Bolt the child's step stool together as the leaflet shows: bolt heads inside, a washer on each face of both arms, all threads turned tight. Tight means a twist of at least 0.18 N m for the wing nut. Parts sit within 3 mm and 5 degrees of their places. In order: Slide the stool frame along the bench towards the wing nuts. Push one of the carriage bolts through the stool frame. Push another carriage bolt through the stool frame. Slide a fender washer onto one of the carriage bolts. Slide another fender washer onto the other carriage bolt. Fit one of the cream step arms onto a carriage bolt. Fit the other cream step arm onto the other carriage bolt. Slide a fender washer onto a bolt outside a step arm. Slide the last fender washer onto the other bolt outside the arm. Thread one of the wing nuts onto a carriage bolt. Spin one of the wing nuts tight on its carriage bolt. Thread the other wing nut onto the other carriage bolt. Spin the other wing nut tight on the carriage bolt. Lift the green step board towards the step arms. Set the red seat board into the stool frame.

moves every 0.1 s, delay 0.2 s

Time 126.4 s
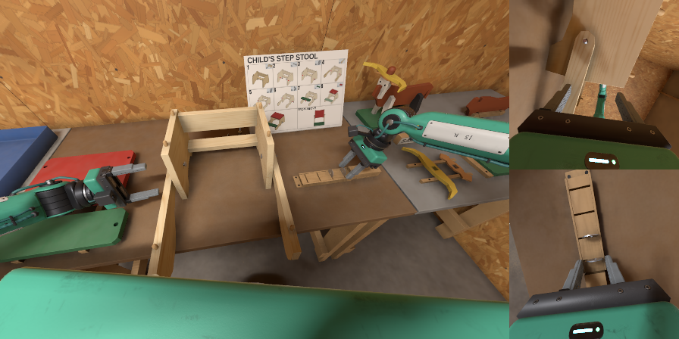C551 R584633351470595495484500599038e653554281 L433608323595505532500401515087e343561233

hold
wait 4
R501488499e500492499 L499478505498502502491
R499476499 L499458511495504504482
R489468502 L503449514492505504500
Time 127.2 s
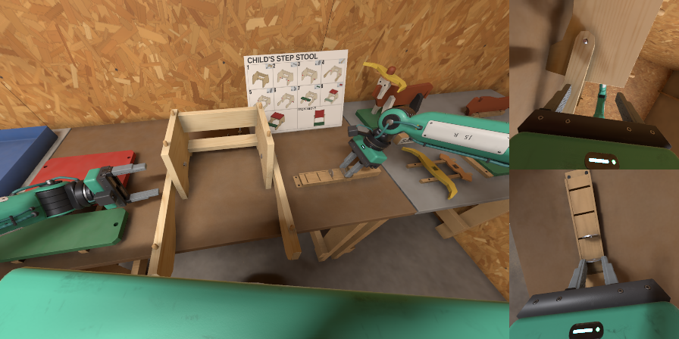C551 R584630350470595495484500599029e653553281 L433602324595507530502402517087e343561232

R476472505500500501500 L509452515490504504474
R459485508500500502500 L515454517488504504500
R446498510 L519456518487503504465
R441503508500500501500 L522459517486503504500
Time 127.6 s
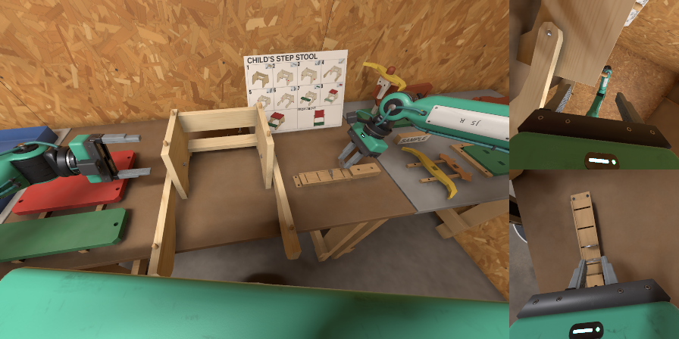C551 R571621353468595495484500599029e649549286 L437582332596517522509406532073e343560236

R440501507e467496538 L526461517485502504481
R440501506e463494538 L531463517484501504500
R440504507 L535466518483501505492
R442506507e477502522 L539471519481500505500e515485557
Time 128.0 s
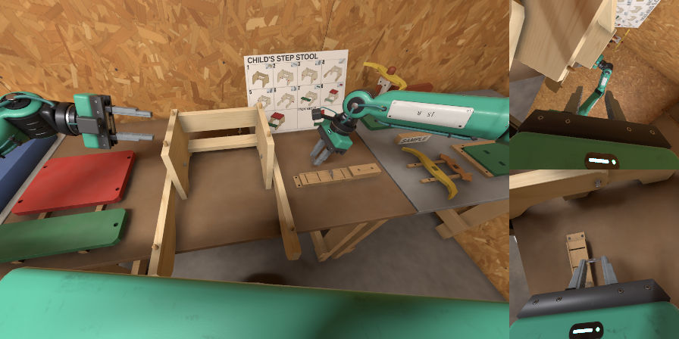C551 R549623356468595495484500599029e636548301 L447569338596525515515414548043e344560252

R446506506502501500500e462501529 L545474520478499506491
R466503504 L550480520476497508500
L554487519475495509491
L555500518475493509500
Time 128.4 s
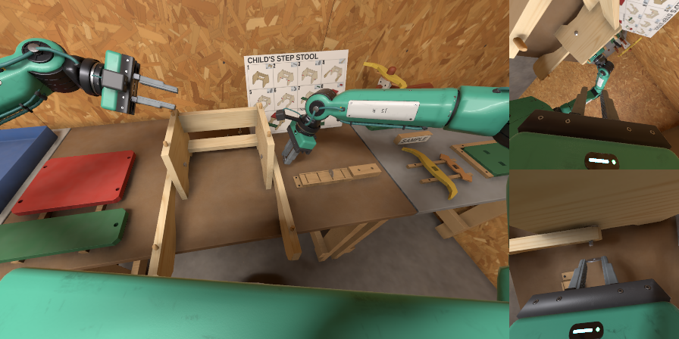C551 R528625359469595497485499599029e621548312 L465559347593537506522434572026e352551276

R503499498500500501500 L556510516475491510492
L550525514476489511500
L544537510478488512492
L535548506481487512500
